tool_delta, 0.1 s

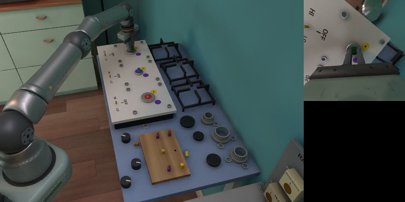R -112 769 1204, 6 99 15, 62 -16 77, 14. Base. Camera 854, 0 69 72, 100 0 0

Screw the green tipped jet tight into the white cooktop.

R499499500500500512490 B500500500
